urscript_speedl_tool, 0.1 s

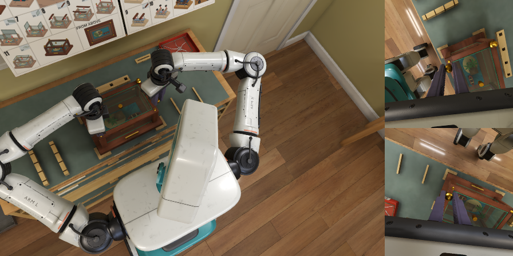R 38 1017 498, 0 100 0, -70 0 -72, 19. L -161 1017 363, 0 100 0, -29 0 96, 18. Base. Camera 1237, 16 92 35, 99 -17 0

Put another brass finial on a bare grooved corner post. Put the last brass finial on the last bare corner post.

speedl(in_tool([0.007, 0.015, -0.001, 0.03, -0.02, -0.03]), a=5) # right
rq_move(255) # right
speedl(in_tool([0.000, 0.000, 0.000, 0.00, 0.00, 0.00]), a=5) # left
rq_move(255) # left
set_base([0.000, 0.000, 0.00])
